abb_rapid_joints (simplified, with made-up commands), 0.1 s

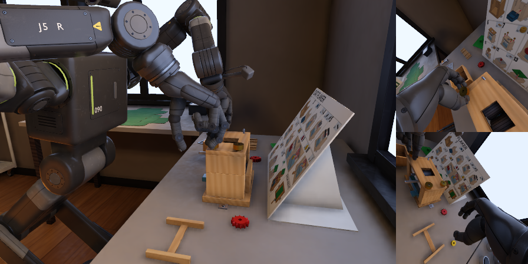R joints 135 69 -117 120 95 -57 19, 447 -245 221, 0 0 -100, 85 53 0, 40, tips 15 19 124, 24 74 125, 6 74 125, -10 40 66, -21 39 59. L joints 132 4 -126 97 113 -93 158, 444 83 167, 0 0 -100, -10 -99 0, 21, tips 16 -28 124, 24 -64 125, 6 -64 125, -10 -41 66, -21 -39 60. Torso joints 225. Base. Camera 573 -701 377, -25 93 -28, 97 25 -2
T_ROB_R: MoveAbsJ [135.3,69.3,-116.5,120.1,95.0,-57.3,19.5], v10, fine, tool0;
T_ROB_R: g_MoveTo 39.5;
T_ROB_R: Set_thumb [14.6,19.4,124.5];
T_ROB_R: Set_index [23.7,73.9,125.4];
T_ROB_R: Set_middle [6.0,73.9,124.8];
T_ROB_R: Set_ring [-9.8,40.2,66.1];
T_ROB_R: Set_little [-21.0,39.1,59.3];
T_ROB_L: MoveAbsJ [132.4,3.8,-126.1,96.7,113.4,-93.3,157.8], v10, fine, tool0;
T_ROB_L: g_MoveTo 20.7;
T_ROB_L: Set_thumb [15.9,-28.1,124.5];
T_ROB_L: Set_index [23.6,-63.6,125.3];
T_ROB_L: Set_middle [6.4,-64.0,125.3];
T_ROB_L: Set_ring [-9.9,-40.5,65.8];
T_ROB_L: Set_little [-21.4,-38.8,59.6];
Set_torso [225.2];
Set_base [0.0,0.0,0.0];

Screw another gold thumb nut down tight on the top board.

T_ROB_R: MoveAbsJ [135.4,69.2,-116.5,120.1,95.1,-57.4,19.5], v20, fine, tool0;
T_ROB_R: g_MoveTo 39.7;
T_ROB_R: Set_thumb [14.3,19.1,124.8];
T_ROB_R: Set_index [23.6,74.1,125.4];
T_ROB_R: Set_middle [5.5,74.2,124.7];
T_ROB_R: Set_ring [-9.9,40.2,65.9];
T_ROB_R: Set_little [-21.7,38.8,59.5];
T_ROB_L: MoveAbsJ [132.0,11.8,-120.6,110.4,94.1,-88.3,141.8], v600, fine, tool0;
T_ROB_L: g_MoveTo 3.6;
T_ROB_L: Set_thumb [16.9,-46.1,119.5];
T_ROB_L: Set_index [22.6,-55.6,123.3];
T_ROB_L: Set_middle [5.4,-57.0,122.3];
T_ROB_L: Set_ring [-9.9,-40.5,63.1];
T_ROB_L: Set_little [-20.6,-38.8,56.8];
Set_base [-0.2,-0.2,0.0];
